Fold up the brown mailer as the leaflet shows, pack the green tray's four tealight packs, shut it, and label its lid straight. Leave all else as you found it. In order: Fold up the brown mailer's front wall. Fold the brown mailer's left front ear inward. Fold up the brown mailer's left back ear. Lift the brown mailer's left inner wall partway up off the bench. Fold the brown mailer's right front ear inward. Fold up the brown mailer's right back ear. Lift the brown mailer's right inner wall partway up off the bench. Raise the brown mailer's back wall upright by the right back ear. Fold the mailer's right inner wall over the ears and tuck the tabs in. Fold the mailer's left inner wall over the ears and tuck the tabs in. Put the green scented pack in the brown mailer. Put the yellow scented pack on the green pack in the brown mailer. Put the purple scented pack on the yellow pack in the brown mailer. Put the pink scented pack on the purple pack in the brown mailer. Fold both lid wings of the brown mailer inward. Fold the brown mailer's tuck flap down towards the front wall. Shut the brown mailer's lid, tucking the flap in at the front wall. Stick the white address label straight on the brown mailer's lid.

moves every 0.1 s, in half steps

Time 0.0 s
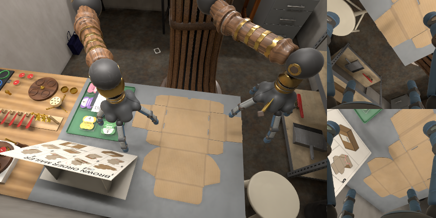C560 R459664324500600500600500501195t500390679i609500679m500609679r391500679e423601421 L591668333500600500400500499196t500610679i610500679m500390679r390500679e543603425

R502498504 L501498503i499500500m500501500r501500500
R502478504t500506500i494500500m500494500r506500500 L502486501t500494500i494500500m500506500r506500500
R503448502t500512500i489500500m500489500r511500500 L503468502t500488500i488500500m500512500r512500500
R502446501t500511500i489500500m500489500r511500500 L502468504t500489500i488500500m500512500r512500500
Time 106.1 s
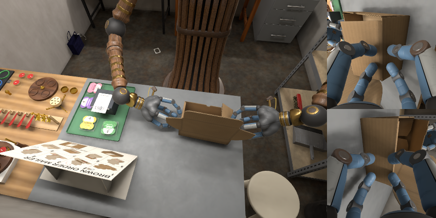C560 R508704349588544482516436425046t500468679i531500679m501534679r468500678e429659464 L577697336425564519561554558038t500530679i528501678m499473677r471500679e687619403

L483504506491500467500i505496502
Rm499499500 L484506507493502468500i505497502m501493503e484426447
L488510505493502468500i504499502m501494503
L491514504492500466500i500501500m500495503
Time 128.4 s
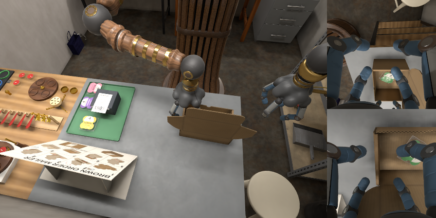C560 R518690352500600499555499416087t500447679i553499679m500554679r447500679e433609408 L610671340500600500554500416071t500545679i545500679m500455679r455499679e691563394

R394500529
R392498528502502501500
R389500525502504501500e432492563
R391500519500506500500e440490561
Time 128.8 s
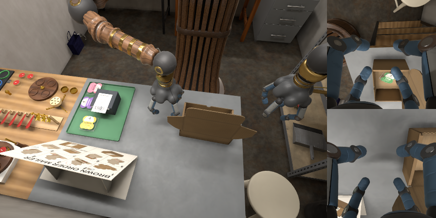C560 R494690358500600500553500415088t500447679i553499679m500554679r447500679e416607422 L610671340500600500554500416071t500545679i545500679m500455679r455499679e691563394

R390500511500508500500e448492560
R391502505502512501500e455490555
R391502498502516501500e463492550
R391502494499518502500e467494546
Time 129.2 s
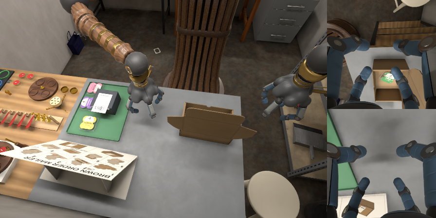C560 R470690358500600500544500410088t500447679i553499679m500554679r447500679e404605436 L610671340500600500554500416071t500545679i545500679m500455679r455499679e691563394

R390504491499518502500e472494542
R391502489500518500500e478494536
R391502489500518500500e482494531
R391502489499518502500e484494528
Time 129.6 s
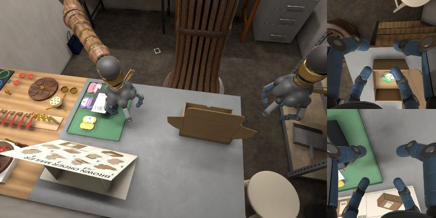C560 R445691355501600500532500405088t500447679i553499679m500554679r447500679e398604446 L610671340500600500554500416071t500545679i545500679m500455679r455499679e691563394

R391502489499520502500e487496523
R391502489499520502500e490496517
R392502487499518502500e494496510
R394502488499518502500e497498505
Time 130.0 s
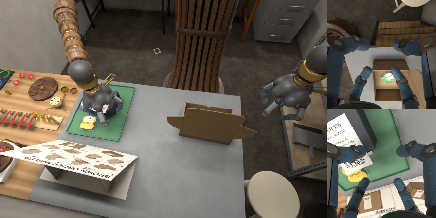C560 R421692352500600500518500402088t500447679i553499679m500554679r447500679e395603452 L610671340500600500554500416071t500545679i545500679m500455679r455499679e691563394

R393502490499518502500e498500503
R393502490499520502500e501500498
R393502490499520502500e503498490
R400502490499516502500e506498485
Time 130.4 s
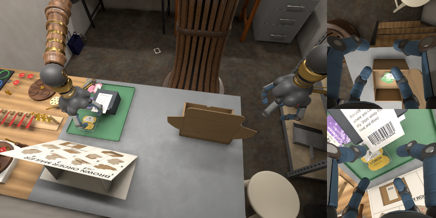C560 R397693349500600500503500400088t500447679i553499679m500554679r447500679e395602452 L610671340500600500554500416071t500545679i545500679m500455679r455499679e691563394

R441500494499510502500e506500485
R482498499
hold
hold
